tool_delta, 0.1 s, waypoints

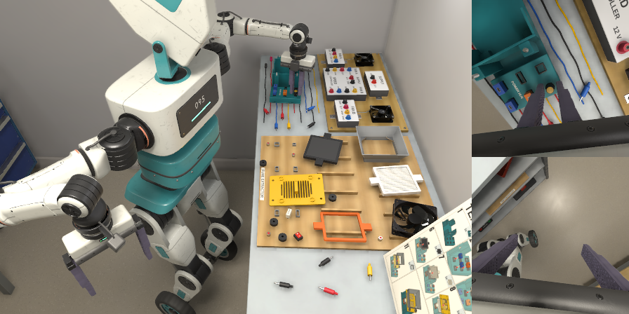R -307 764 446, 0 100 0, -79 0 -61, 128. L 197 939 1366, 0 100 0, 90 0 -44, 25. Base. Camera 993, -4 69 72, 100 6 0

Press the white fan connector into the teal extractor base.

R500500500500500499500 L499500499500500500500 B500500500
